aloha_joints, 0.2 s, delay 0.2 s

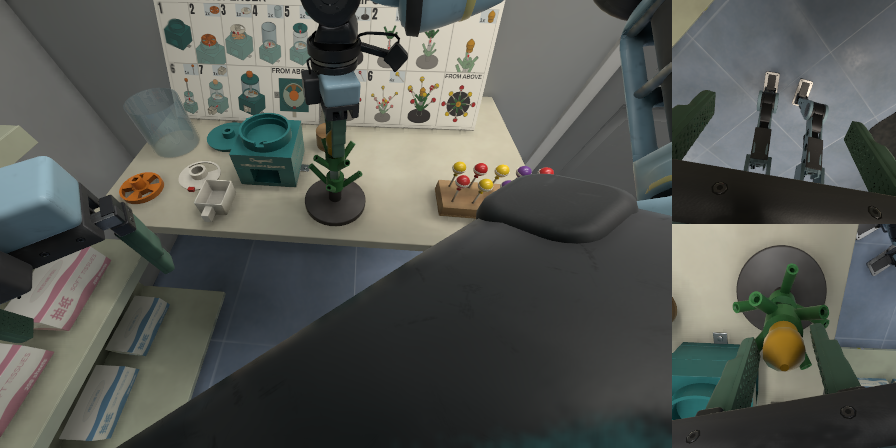R joints 148 44 -119 104 112 -80 162, 490 -241 166, -2 1 -100, -94 35 2, 44. L joints 147 33 -98 122 -62 85 -94, 363 104 221, 0 0 -100, 0 -100 0, 110. Torso joints 419. Base. Camera 168 -39 455, 48 -31 -82, -54 -84 0
[2.566, 0.576, -1.708, 2.126, -1.089, 1.480, -1.645, 1.00, 2.583, 0.768, -2.085, 1.812, 1.961, -1.399, 2.827, 0.40, 0.419, 0.000, 0.000, 0.000]

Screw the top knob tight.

[2.565, 0.575, -1.708, 2.125, -1.089, 1.480, -1.645, 1.00, 2.560, 0.778, -2.053, 1.809, 1.948, -1.416, 2.637, 0.40, 0.419, 0.000, 0.000, 0.000]
